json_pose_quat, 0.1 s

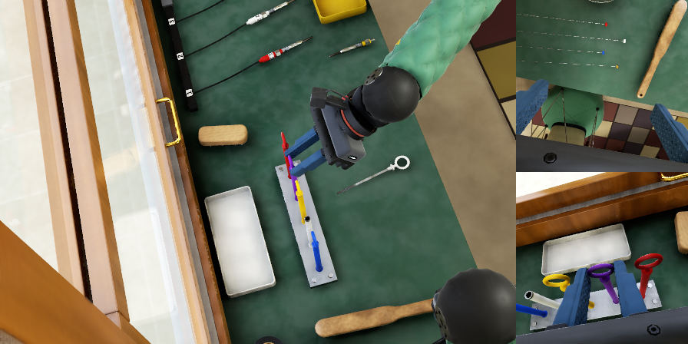R 795 -514 156, 79 1 -61, 0 -100 -1, 27. L 677 -101 303, 0 0 -100, 0 -100 0, 110. Camera 856 86 1311, 0 -46 -89, -96 24 -13
{"right": {"position": [0.795, -0.514, 0.156], "rotation": [0.005, -0.898, 0.004, -0.440], "gripper": 0.027}, "left": {"position": [0.677, -0.101, 0.303], "rotation": [0.002, -1.000, 0.000, 0.000], "gripper": 0.110}}

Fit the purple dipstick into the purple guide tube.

{"right": {"position": [0.795, -0.514, 0.155], "rotation": [0.004, -0.898, 0.004, -0.440], "gripper": 0.042}, "left": {"position": [0.678, -0.102, 0.303]}}
